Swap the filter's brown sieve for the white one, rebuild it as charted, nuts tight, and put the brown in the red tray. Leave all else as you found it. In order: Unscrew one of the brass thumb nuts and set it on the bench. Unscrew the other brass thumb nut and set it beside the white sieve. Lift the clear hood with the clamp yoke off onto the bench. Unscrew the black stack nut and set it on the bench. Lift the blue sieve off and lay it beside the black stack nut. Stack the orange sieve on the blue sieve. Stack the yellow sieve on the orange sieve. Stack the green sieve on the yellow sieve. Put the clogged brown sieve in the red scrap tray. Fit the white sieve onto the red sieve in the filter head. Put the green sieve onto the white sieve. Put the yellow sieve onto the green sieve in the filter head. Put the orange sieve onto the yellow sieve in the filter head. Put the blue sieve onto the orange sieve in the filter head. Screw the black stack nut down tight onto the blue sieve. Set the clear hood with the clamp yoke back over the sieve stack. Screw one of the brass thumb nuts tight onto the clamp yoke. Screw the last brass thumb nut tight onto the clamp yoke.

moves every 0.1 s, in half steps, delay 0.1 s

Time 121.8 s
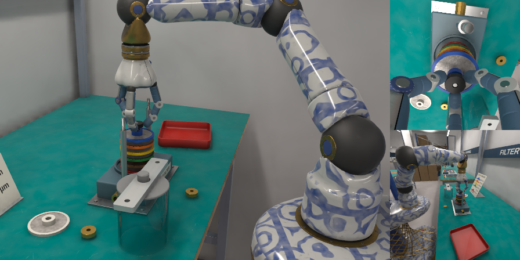C522 R468574456500600500575500434028t500478646i519511646m481511646e548513474

R500498500500618500500i502501500
R500498500502622500500i502501500m497501500e504464464
R500498500500622500500t500499500i502501500
R500500500500622500500t500498500i502501500m498501500
R502498500500622500500e500470460
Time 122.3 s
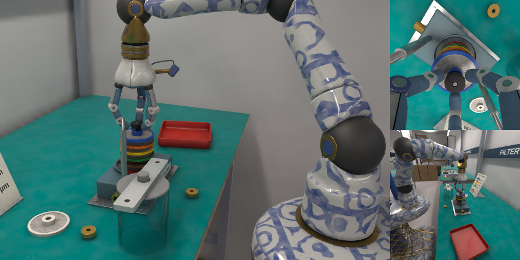C522 R468574456500600500479500402034t500475646i522512646m478512646e549504465

R500498500500622500500t500499501
R500498500500622500500
R500498500502622500500m499501500e496478464
R500500500502622500500
R500500502500622500500
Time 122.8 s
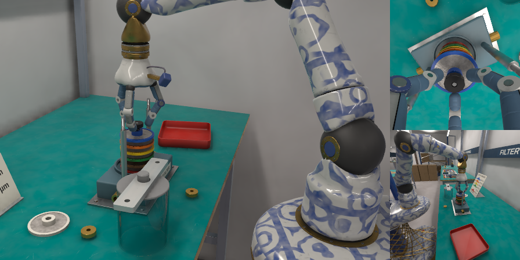C522 R468574456500600500403500476037t500473647i523513646m477513646e548496454

R500498500500622500500e496486470
R502498500500622500500
R502500500502620500500
R500500500502620500500e495492474
R500498500500622500500
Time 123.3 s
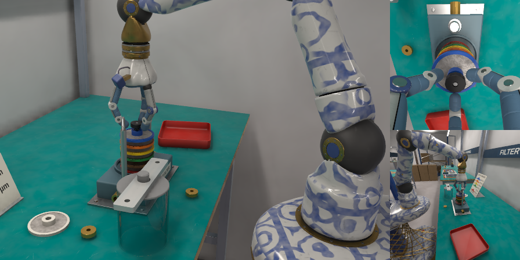C522 R468574456500600500437500577037t500473647i523513646m477514646e547493445

R500498502500622500500
R500500498502622500500
R500500498502622500500e495494482
R500500500502622500500
R500500502500622500500t500502500i499500501
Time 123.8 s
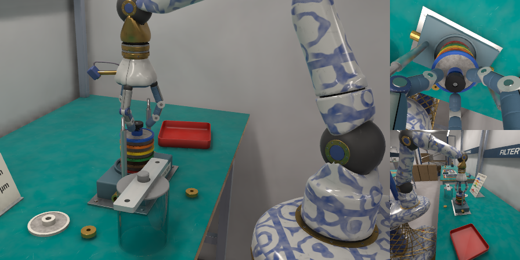C522 R468574456500600500552500586037t500474647i523513646m477514646e545491439

R500500500500608500500t500506500i497498501m503498501
R500500500502588500500i496498500m503498500
R500500500502554500500t500505500i495497500m504498500
Rt500501500i496497500m505497500
hold
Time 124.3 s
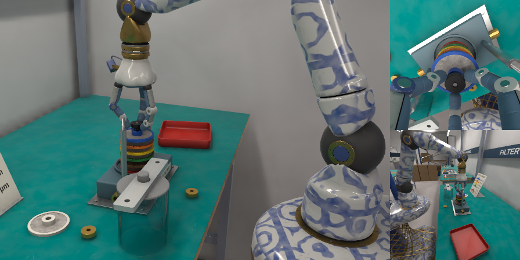C522 R468574456500600500597500526029t500479647i519511647m480512647e544490435

R500500500500500500500t500506498i495497498m504497498
Rt500512495i489494494m510494495
R500500500500498500500t500513494i487493492m511493493
R502500500500476500500t500511495i488493493e503502510
R502500500500446500500t500512495i487493493m512493494
R502498500500418500500t500512495i486492493m513493494
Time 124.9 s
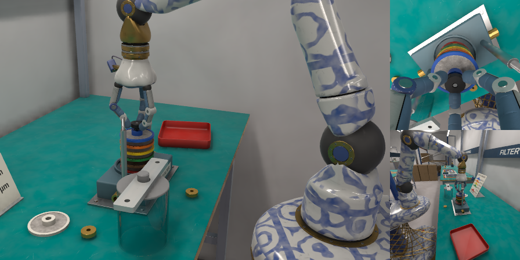C522 R468574456500600500593500537025t500480646i517510646m482510646e544490437

R502498500498396500500t500514494i485490492m516493493
R502498500498386500500t500516493i483488491m518492491
R502498500500382500500t500516492i482488489m518491490e507504522
R502498500500382500500
R502498502500384500500i482487489
